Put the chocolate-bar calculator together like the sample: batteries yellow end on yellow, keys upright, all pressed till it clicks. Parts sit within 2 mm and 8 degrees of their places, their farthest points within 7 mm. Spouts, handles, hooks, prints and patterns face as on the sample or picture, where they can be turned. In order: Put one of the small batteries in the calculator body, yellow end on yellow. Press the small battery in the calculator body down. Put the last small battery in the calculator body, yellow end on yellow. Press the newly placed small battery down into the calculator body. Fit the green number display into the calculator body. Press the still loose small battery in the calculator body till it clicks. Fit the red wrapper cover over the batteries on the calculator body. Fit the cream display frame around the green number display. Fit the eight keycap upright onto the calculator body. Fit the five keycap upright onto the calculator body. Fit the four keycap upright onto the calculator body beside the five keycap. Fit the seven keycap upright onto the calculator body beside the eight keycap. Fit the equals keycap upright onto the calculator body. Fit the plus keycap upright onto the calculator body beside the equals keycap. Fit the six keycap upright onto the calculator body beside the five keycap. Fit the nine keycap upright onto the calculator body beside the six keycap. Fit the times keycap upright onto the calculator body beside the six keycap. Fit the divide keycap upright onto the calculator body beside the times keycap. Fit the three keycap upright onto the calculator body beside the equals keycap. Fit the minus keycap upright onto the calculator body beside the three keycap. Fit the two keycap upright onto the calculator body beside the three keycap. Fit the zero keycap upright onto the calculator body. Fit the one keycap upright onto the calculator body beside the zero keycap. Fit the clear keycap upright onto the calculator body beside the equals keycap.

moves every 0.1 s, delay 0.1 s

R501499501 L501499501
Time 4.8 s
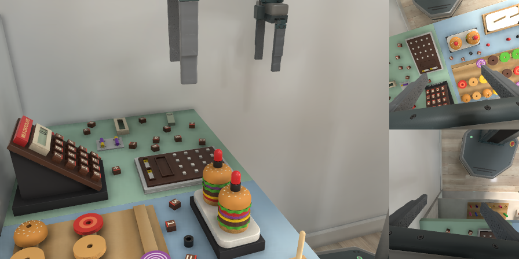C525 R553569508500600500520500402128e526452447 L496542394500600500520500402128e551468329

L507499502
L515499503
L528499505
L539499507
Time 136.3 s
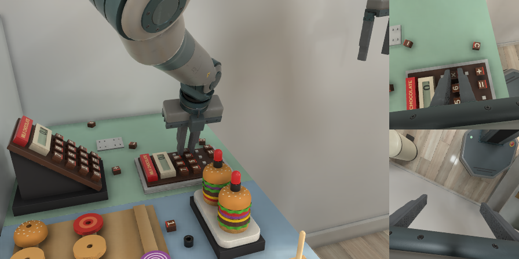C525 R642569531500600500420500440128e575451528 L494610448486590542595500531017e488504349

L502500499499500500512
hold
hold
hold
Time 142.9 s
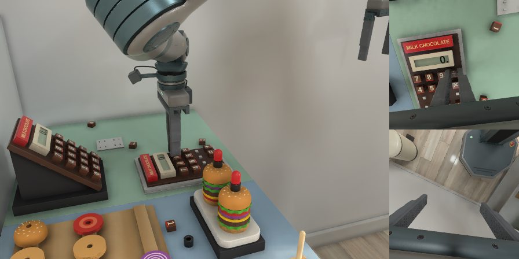C525 R643569530500600500420500440128e575451529 L487610445500600500468501595016e485513365

L501501500
L501499500
hold
hold
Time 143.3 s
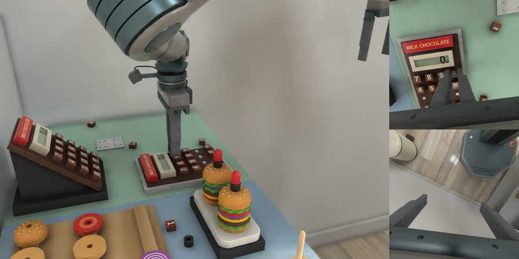C525 R642569531500600500420500440128e575451528 L487610445500600500468500595016e485513365

L501499500
hold
hold
L501499500500500500510
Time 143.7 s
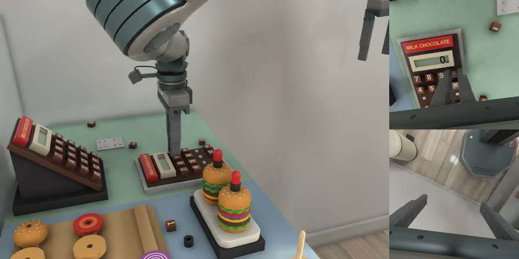C525 R642569530500600500420500440128e575451529 L487610445500600500468500595016e485513365

L501499500500500500504
hold
hold
hold
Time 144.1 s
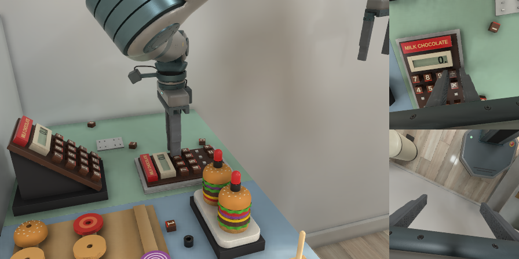C525 R642569531500600500420500440128e575451529 L487610445500600500468500595026e485513365

hold
hold
hold
L501498500
L501489500
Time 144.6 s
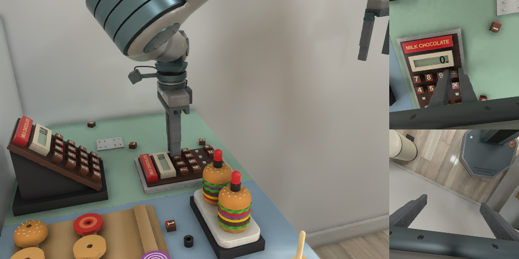C525 R642569530500600500420500440128e575451529 L487610445500600500468500595020e485513365

L499480500500502500500
L487470503501512499500
L471467507501524497500
L452473511501536496500
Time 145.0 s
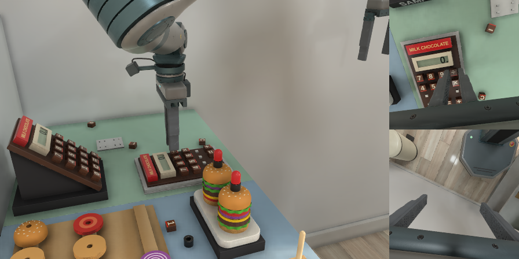C525 R642569530500600500420500440128e575451529 L485604445501600500474500597020e484510365

L438482513500543495500
L430490513499546495500
L426494510499547495500
L425497503499548495500
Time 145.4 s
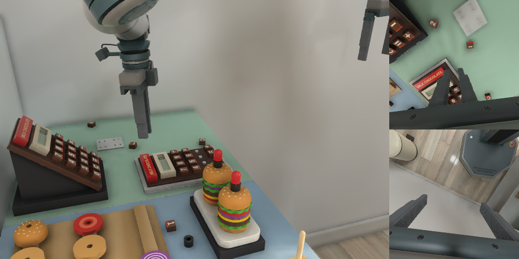C525 R642569531500600500420500440128e575451529 L466599449506600498519501598020e478504369

L424498496498548495500
L423498486497549496500
L423498478497550497500
L423501471496550497500
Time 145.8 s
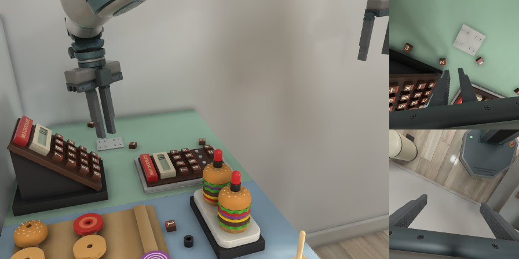C525 R642569531500600500420500440128e575451529 L442599447510599492565500576020e475503380

L425505466495551498500
L435512468495546499500
L451519474495540500500
L470519483496528500500
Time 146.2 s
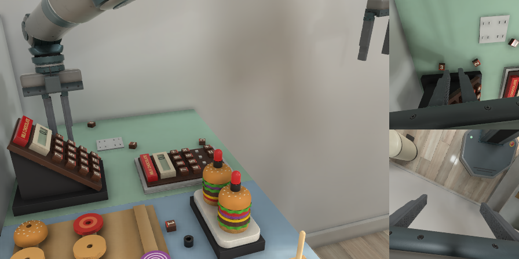C525 R642569530500600500420500440128e575451529 L419601437507598484594499534020e473502392

L485513490
hold
hold
L501499498500501501500
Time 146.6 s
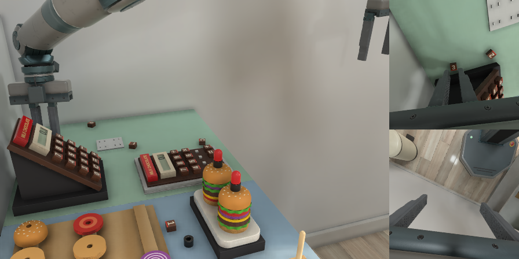C525 R642569531500600500420500440128e575451529 L413606434504598480599499516020e473504400

hold
hold
L502503500500500501508
L502508500500501501500
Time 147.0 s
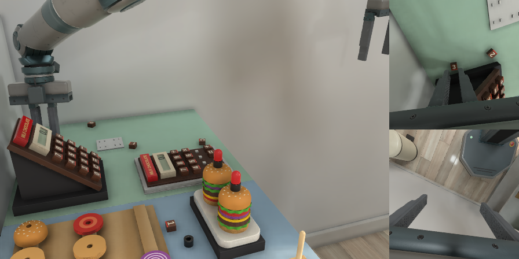C525 R642569530500600500420500440128e575451529 L413606433503598480599500515020e473504400

L502513500
L502514499
L502516500501501501500
L502517500
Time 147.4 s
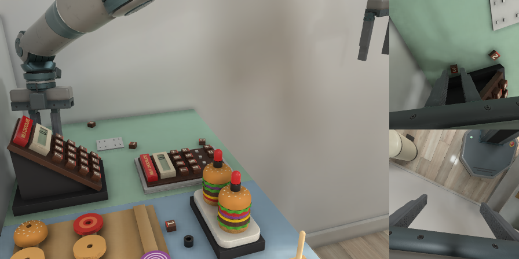C525 R642569531500600500420500440128e575451529 L413610433503598480599500514028e474506402

L502513499
hold
hold
hold
